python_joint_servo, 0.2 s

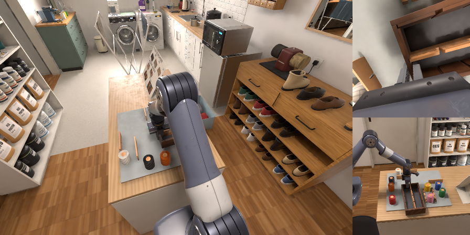R joints -7 53 77 0 50 3, 568 63 52, 0 0 -100, 7 -100 0, 12. Torso joints 580. Base. Camera 20 130 749, 68 -21 -70, -29 -96 0
arm.servo_j([-0.123, 0.931, 1.341, -0.002, 0.873, 0.053])
arm.gripper.move(0.012)
torso.move(0.580)
base.move(0.000, 0.000, 0.000)

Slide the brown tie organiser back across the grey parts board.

arm.servo_j([-0.135, 0.932, 1.340, -0.002, 0.874, 0.066])
arm.gripper.move(0.000)
